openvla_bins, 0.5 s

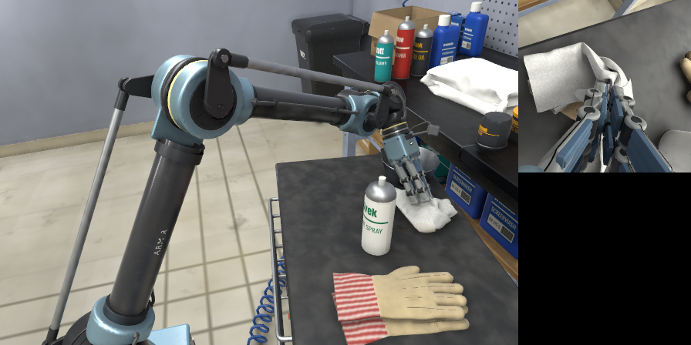R 398 57 915, 34 94 -3, -66 21 -72, 4. Camera 644, -10 -84 -54

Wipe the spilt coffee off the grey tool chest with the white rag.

127 128 127 128 128 128 0
